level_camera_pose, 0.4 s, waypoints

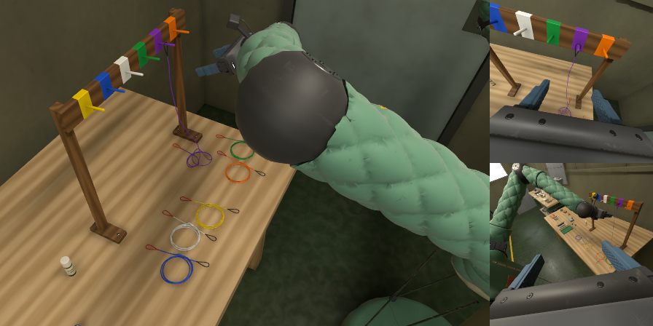R 444 364 937, -71 43 -56, -61 2 79, 110. L -55 595 856, -77 53 36, 42 0 91, 80. Camera 1035, 4 75 66, 100 -5 0
R611591484429543444439502579110 L486649464423553536542500591080

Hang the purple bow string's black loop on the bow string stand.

done
